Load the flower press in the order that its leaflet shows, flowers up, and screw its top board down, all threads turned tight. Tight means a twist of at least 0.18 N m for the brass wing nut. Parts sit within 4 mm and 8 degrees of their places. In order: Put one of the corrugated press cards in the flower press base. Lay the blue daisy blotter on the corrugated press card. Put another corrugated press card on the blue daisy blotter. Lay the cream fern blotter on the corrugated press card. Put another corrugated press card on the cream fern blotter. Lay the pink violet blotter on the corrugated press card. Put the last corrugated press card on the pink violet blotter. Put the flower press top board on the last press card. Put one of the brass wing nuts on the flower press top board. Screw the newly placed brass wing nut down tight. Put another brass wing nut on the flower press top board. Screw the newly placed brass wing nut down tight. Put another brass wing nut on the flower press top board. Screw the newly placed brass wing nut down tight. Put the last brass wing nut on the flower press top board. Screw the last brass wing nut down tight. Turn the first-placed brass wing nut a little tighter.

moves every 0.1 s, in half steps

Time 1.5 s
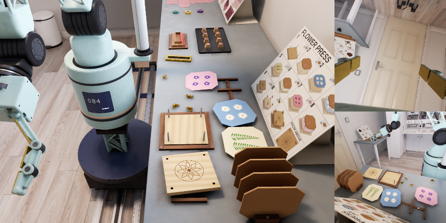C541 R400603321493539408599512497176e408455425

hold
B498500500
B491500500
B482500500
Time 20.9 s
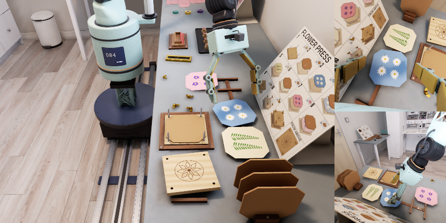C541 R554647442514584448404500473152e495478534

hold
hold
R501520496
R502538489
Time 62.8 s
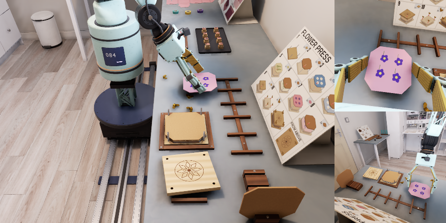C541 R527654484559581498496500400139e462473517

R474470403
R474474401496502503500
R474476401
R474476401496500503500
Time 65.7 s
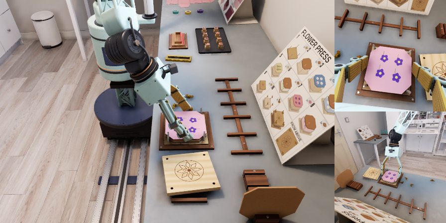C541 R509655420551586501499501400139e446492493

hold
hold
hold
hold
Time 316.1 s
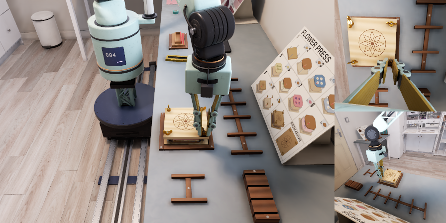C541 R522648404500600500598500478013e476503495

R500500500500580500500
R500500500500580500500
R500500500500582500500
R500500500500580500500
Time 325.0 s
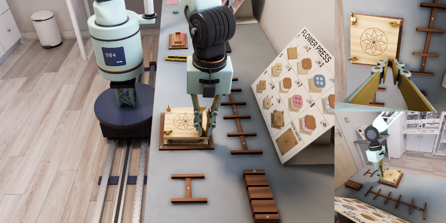C541 R522648404500600500599500486014e476503495

R500500500500580500500
R500500500500580500500
R500500500500580500500
R500500500500580500500
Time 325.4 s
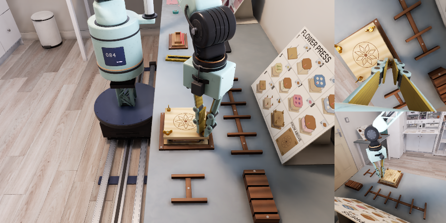C541 R522648404500600500578500437015e476503495

R500500500500580500500
R500500500500578500500
R500500500500578500500
R500500500500580500500
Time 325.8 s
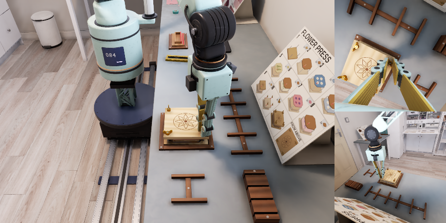C541 R522648404500600500529500404015e476504495

R500500500500580500500
R500500500500580500500
R500500500500580500500
R500500500500580500500
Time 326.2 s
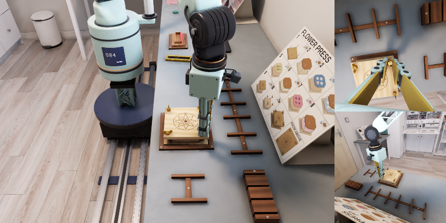C541 R522648404500600500469500405016e476504495

R500500500500582500500
R500500500500582500500
R500500500500580500500
R500500500500580500500
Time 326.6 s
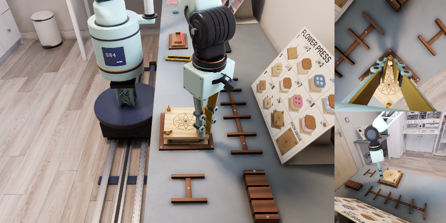C541 R522648404500600500416500445018e476504495

R500500500500582500500
R500498500500582500500
R500498500500582500504
R500498500500582500500
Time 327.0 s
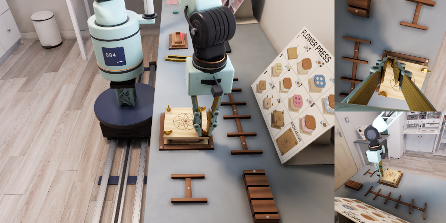C541 R522648404500600500400500503019e476504495

R500498500500562500504
R500498500500530500500
hold
hold
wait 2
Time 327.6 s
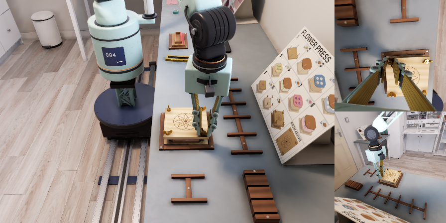C541 R522648404500600500402500522020e476504495

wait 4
R500496500500502500520
hold
hold
hold
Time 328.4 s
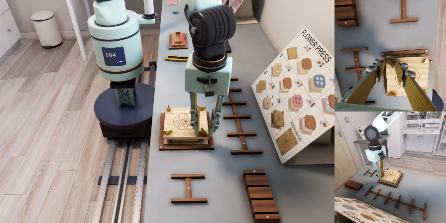C541 R522647404500600500403500522040e476503495

hold
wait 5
R500502500
hold
hold
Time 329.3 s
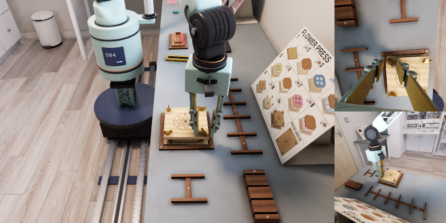C541 R522648404500600500403500523040e476504495

hold
R501484504500488500500
R499466506500476500500
R500454510500468500500
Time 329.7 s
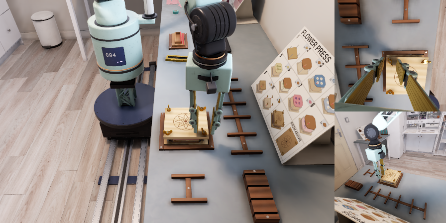C541 R522646405500600500401500517040e476501496

R500454512500464500500
R501454516500462500500
R500452518500462500500
R500458522502464500500
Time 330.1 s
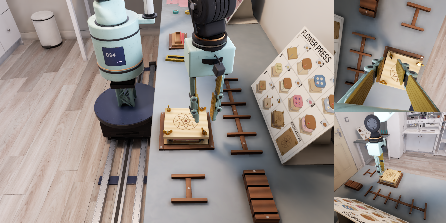C541 R522635408500600499401500489040e474494501

R502458528502464502500
R501466535502462502500
R502474540500462502500
R501488545502464500500
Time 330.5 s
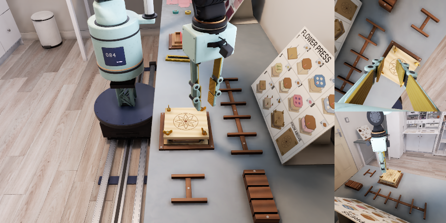C541 R523627416500600499409500458040e473486508

R501498547502464500500
R499512543502464502500
R502522542502464502500
R502532538502462502500
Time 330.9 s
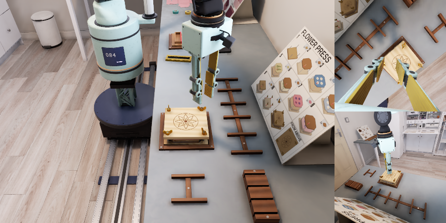C541 R523628424500600499422500437040e473482513

R501538535502462500500
R499540527502464500500
R500544522502464500500
R502548518500464500500
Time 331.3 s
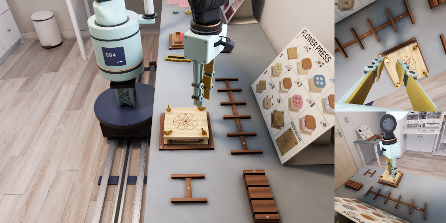C541 R523638431500600500446500416040e475482513

R501546514500464500500
R498540513500468500500
R500532508500474500500
R501520506500484500500
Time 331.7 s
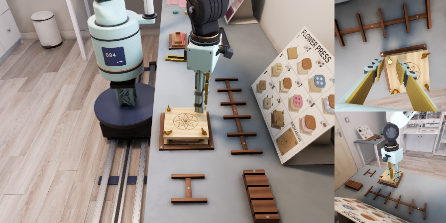C541 R523646434500600500466500406040e477485511

R500512502500492500500
hold
hold
hold
R502500500
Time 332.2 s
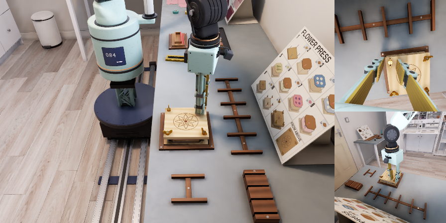C541 R523648434500600500471500404040e477486511

R504500499500500500474
R502500502500502500500
hold
R500500500500504500500
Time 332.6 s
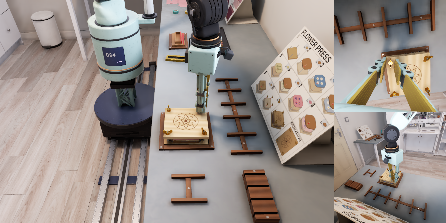C541 R523648434500600500471500404019e477486511

R500500500500510500500
R500500500500538500500
R500500500500566500500
R500500500500578500500
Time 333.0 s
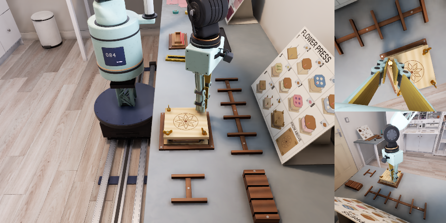C541 R523648434500600500445500416015e477486511

R500500500500580500500
R500500500500580500500
R500500500500580500500
R500500500500580500500
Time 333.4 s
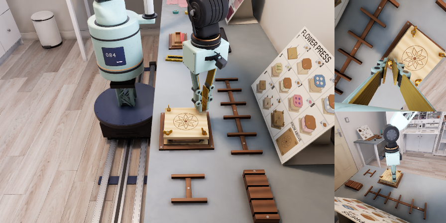C541 R523648434500600500407500463015e478486511

R500500500500580500500
R500500500500580500500
R500500500500580500500
R500500500500580500500
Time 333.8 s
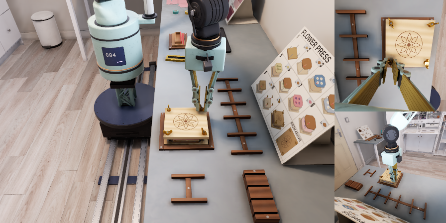C541 R523648434499600500403499523015e478486511

R500500500500580500500
R500500500500580500500
R500500500500578500500
R500500500500580500500
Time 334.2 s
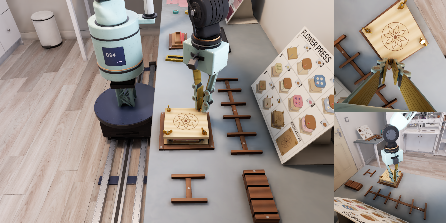C541 R524648434500600500433499574015e478486511

R500500500498580500500
R500500500498580500500
R500500500500580500497
R498500500500582498500
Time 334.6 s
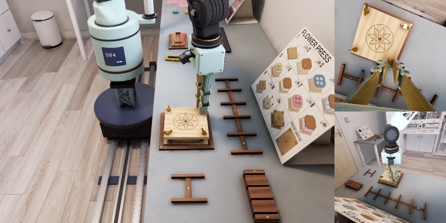C541 R524648434499600500487500599017e478486511

R498500500500582498500
R500500500500572500500
R500500500502542502500
hold
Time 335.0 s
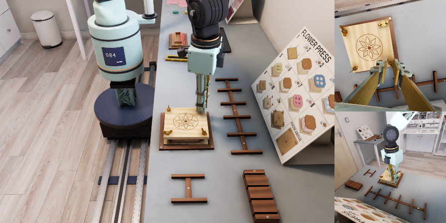C541 R523648434500600501534500594018e478487510

hold
R500500500498502500521
hold
hold
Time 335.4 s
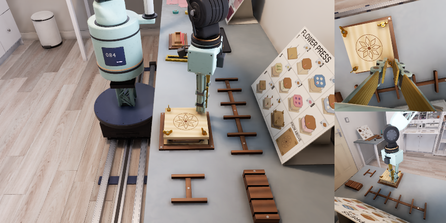C541 R523648434500600500535500594018e478486511

hold
hold
hold
hold
hold
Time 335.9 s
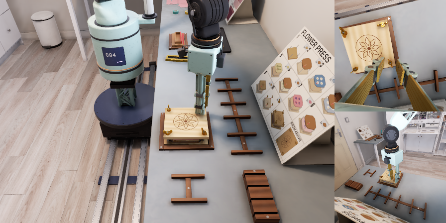C541 R523648434499600500535500594040e478486511

R497478507493500495500
R494456511484500491540
R489434518477500486540
R488428521473500485540
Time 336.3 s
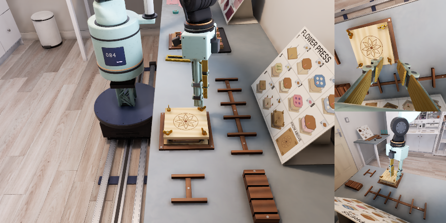C541 R522639437507599487536510593054e473476519

R483420528470500484540
R484420530472500483529
R483434528477500486500
R487448525482500489500
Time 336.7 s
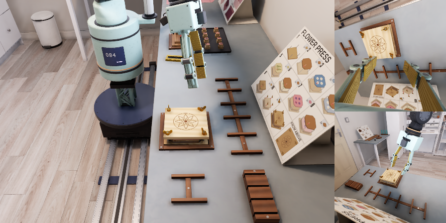C541 R518623443518593467538524589090e462459538

R491468516488500492500
R495484507495500497500
R498496502
hold
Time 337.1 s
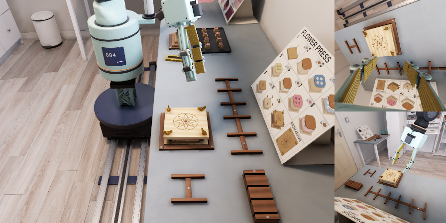C541 R518619445521590463539527588090e459455543

hold
hold
hold
hold
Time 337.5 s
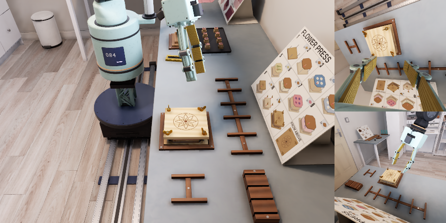C541 R518619445521591463539527588090e459455543

hold
hold
hold
hold
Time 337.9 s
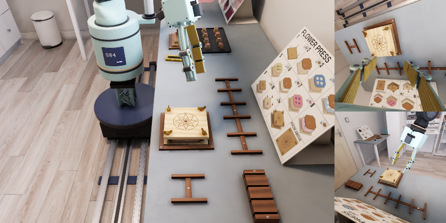C541 R518619445521591463539527588090e459455543

done
